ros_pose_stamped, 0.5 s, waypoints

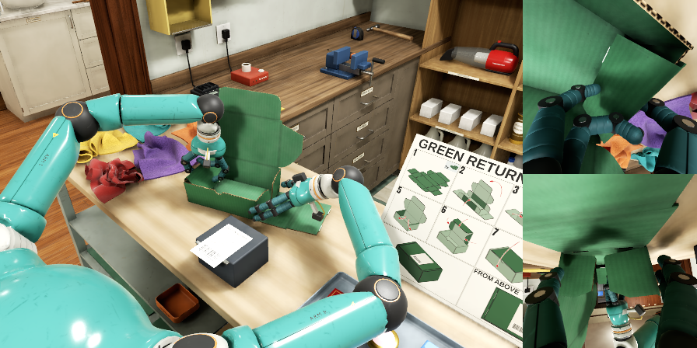R 630 -52 901, 2 85 -53, -100 2 -1, 126, tips 0 -76 145, 12 75 147, -12 75 146. L 630 155 908, 13 23 -96, -51 85 13, 19, tips 0 37 136, 12 -21 144, -12 24 94. Base. Camera -128 -489 1555, 71 44 -55, 51 -86 -2
right_pose: {position: {x: 0.6296, y: -0.0518, z: 0.9010}, orientation: {x: -0.612, y: 0.624, z: 0.338, w: 0.349}}
right_gripper: {position: 0.1261}
right_thumb: {thumb_x: 0.0000, thumb_y: -0.0757, thumb_z: 0.1448}
right_index: {index_x: 0.0115, index_y: 0.0746, index_z: 0.1466}
right_middle: {middle_x: -0.0115, middle_y: 0.0748, middle_z: 0.1463}
left_pose: {position: {x: 0.6301, y: 0.1552, z: 0.9083}, orientation: {x: -0.259, y: 0.957, z: 0.094, w: 0.094}}
left_gripper: {position: 0.0187}
left_thumb: {thumb_x: 0.0000, thumb_y: 0.0371, thumb_z: 0.1358}
left_index: {index_x: 0.0115, index_y: -0.0208, index_z: 0.1436}
left_middle: {middle_x: -0.0115, middle_y: 0.0235, middle_z: 0.0943}
base: {forward: 0.0000, left: 0.0000, turn_left: 0.000}

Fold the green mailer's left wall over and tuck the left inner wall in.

right_pose: {position: {x: 0.6297, y: -0.0518, z: 0.9007}, orientation: {x: -0.612, y: 0.624, z: 0.337, w: 0.349}}
right_thumb: {thumb_x: 0.0000, thumb_y: -0.0754, thumb_z: 0.1445}
right_index: {index_x: 0.0115, index_y: 0.0748, index_z: 0.1469}
right_middle: {middle_x: -0.0115, middle_y: 0.0743, middle_z: 0.1470}
left_pose: {position: {x: 0.6278, y: 0.1590, z: 0.9142}, orientation: {x: -0.267, y: 0.956, z: 0.065, w: 0.102}}
left_gripper: {position: 0.0142}
left_thumb: {thumb_x: 0.0000, thumb_y: 0.0382, thumb_z: 0.1336}
left_index: {index_x: 0.0115, index_y: -0.0094, index_z: 0.1450}
left_middle: {middle_x: -0.0115, middle_y: 0.0218, middle_z: 0.0968}
